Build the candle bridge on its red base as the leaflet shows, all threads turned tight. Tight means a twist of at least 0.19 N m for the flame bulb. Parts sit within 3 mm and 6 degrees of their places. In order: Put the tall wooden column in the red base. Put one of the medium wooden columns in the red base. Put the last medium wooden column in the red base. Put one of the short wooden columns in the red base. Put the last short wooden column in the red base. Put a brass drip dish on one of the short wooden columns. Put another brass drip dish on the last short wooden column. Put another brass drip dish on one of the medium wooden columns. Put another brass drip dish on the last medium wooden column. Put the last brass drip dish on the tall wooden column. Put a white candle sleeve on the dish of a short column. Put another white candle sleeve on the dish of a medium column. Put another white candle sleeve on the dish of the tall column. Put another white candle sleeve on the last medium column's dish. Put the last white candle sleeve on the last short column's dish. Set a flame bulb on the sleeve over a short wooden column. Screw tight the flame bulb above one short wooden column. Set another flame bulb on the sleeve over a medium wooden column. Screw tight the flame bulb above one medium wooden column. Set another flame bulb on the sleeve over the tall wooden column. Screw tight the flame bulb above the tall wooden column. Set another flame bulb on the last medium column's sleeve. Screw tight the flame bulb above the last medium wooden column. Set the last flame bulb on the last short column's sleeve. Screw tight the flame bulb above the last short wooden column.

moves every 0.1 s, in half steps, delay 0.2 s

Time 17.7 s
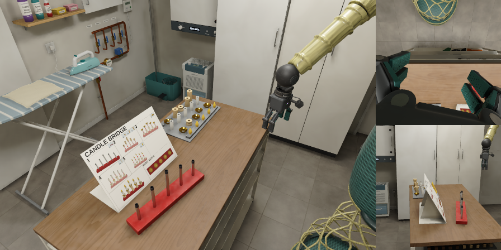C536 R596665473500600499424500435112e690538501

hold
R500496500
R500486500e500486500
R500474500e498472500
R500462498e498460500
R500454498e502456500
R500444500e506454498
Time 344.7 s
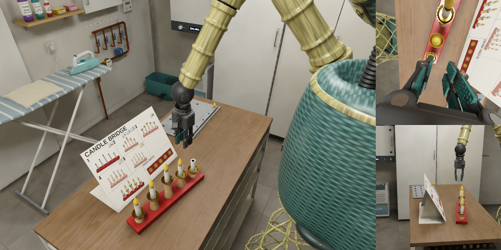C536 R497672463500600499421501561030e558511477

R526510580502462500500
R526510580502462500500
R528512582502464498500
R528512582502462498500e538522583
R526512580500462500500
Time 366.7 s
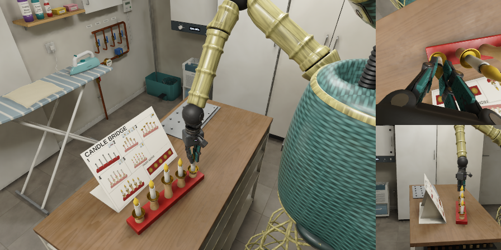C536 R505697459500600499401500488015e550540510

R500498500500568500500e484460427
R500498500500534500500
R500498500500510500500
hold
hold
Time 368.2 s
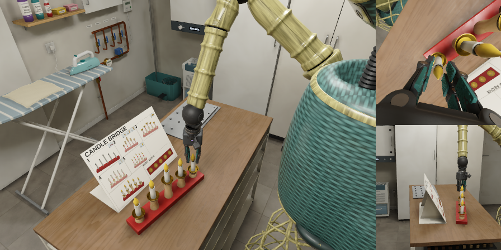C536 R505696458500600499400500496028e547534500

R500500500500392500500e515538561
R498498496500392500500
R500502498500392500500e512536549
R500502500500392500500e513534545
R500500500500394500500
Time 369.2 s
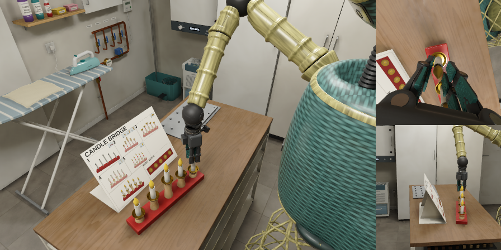C536 R505696459500600499546499411028e554552525

R500500498500396500500
R500500498500396500500e506520521
R500500500500398500500
R500500500500398500500e507518517
R500500500500398500500
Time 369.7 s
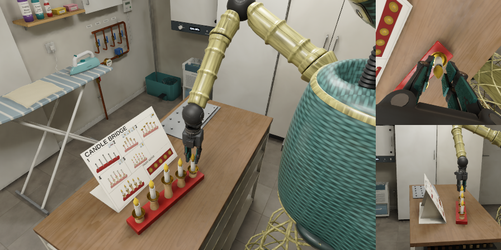C536 R505697459500600499599500487028e556557530

R500500498500396500500e507516517
R500500498500396500500
R500500500500396500500e507514515
R500498500500398500500
R500500500498396500500e507514515
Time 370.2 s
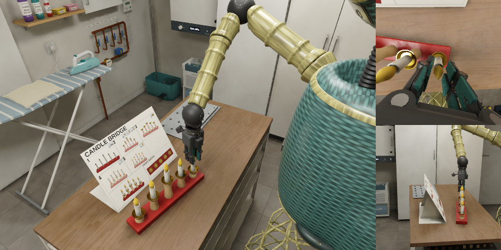C536 R505697459500600499568500574028e558561533

R500500498498396500500e505516512
R500502498500398502500
R500500500500396502500e503510508
R500498500500402500500e505512510
R500500500500416500500
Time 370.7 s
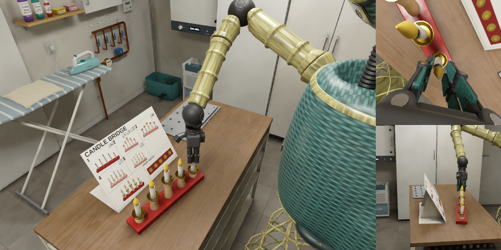C536 R505697459500600499478501597028e559564536

R500500500500436500500e502508504
R500500498500468500500
R500500498
hold
R500500500500500500500
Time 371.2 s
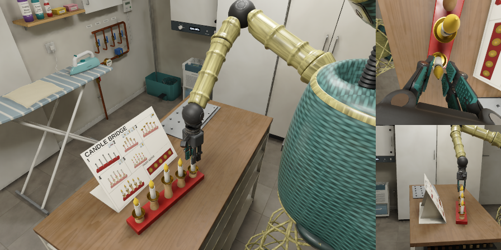C536 R505697459500600499436501577028e559565537

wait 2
R500498500500500500472
hold
R500500498
hold
R500500498500510500500
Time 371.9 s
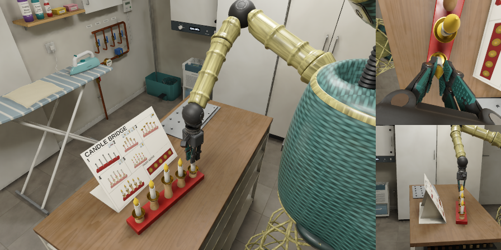C536 R505696459500600499436501577015e559565537

R500500498500536500500
R500500498500564500500e498496496
R500500498500586500500
R500500500500596500500e496494494
R500500500500600500500
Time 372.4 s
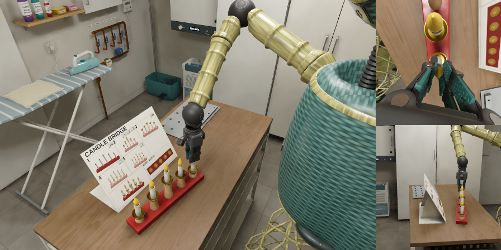C536 R505696459500600499474501596015e559564536

R500500500500602498500e496492494
R500500498500602498500
R500500498500600500500e497490492
R500500498500602500500
R500500500500602498500e497490492
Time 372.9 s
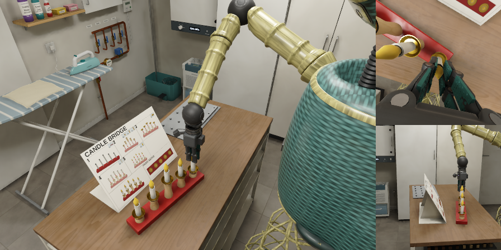C536 R505697459500600499562501578015e558561533

R500500500500602498500
R500500500500602500500e497488490
R500500498500600500500
R500500500500600498500e495488490
R500500500500604498500
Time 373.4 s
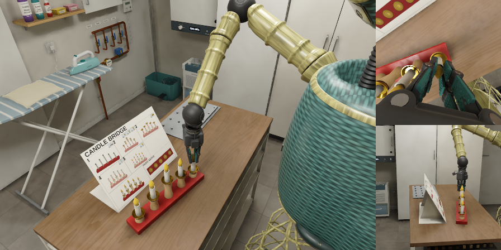C536 R505697459500600499600500495015e557557530

R500500500500606500500e495484486
R500500500500606500500
R500500500498606500500e495482484
R500500500500602500500
R500500500500596500500e493482481
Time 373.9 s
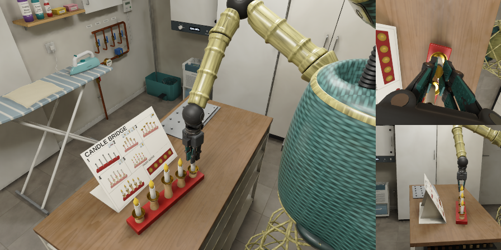C536 R505697459500600499552499415015e555552525

R500500500498582500500
R500500500498568500500
R500500500500560500500e495486484
R500500500500556500500
R500500500500554500500
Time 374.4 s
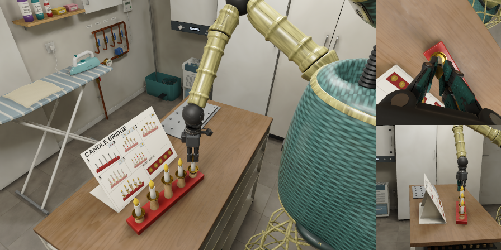C536 R505697459500600499481499402015e553548520

R500500500500554500500e495488486
R500500500500554500500
R500500500498556500500
R500498500500556500500
R500498500500556500500e494484475
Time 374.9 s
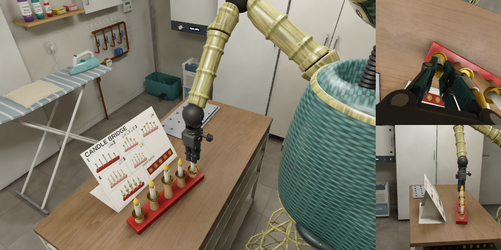C536 R505697459500600499437499422015e551544516

R500498500500556500500
R500498500500556500500e494484477
R500498500500556498500
R500498500500556498500
R500498500500556500500e493480467
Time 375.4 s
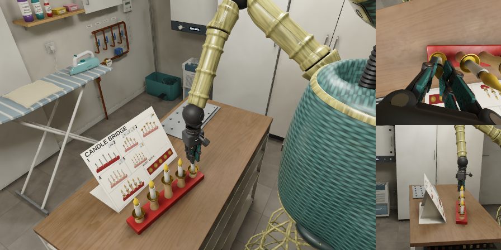C536 R505697459500600499407500463016e550540510

R500498500502556500500
R500498500502558500500e493480463
R500498500500556500500
R500498500500554500500
R500498500500552500500e485470433
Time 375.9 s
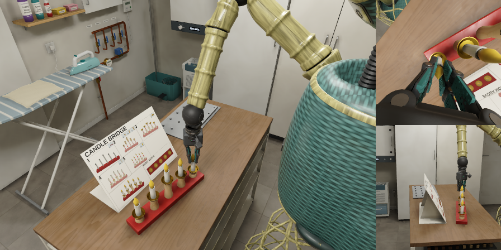C536 R505697459500600499401500512016e548535501

R500498500502536500500
R500498500502516500500e493486465
R500498500500506500500
hold
R500498500500502500540
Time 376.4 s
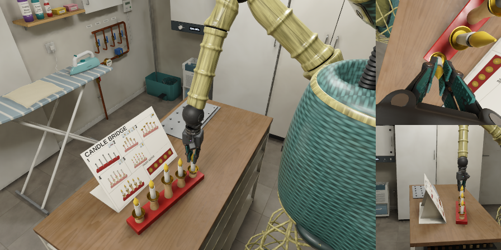C536 R505697459500600499407500536015e545531491

R500498500500502500540
R500498500500502500540
R500500500500502500521
hold
hold
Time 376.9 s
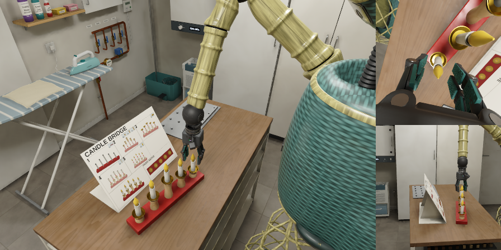C536 R505697459500600499407500538062e545530491

hold
R502486500e507486492
R502466500e519470485
R500438500502500500500
R500416498
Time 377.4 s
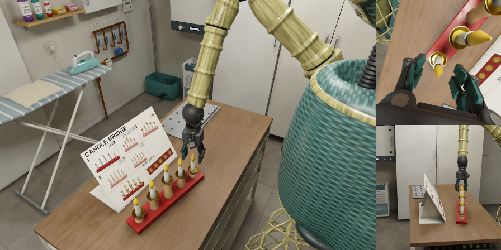C536 R505695459500600499407500538062e546529490

R500402500e575450538
R500398502e579456542
R500396502e579458538
R500398498e576462532
R498414496e562472525
